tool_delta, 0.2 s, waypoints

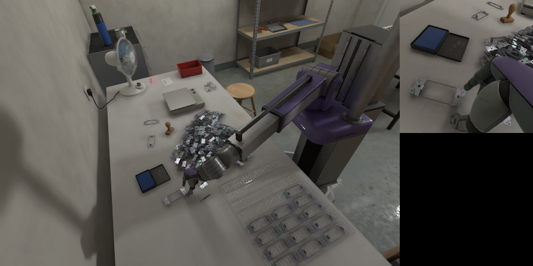R -125 769 482, -34 90 -28, -40 13 91, 24, tips 15 18 122, 15 77 123, 6 36 87, -8 31 78, -18 32 70. Base. Camera 819, -6 68 73, 100 9 0

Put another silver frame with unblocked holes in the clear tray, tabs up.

R514515521496508482501t500500500i500501500m500500500r500500500l500500500 B500500500
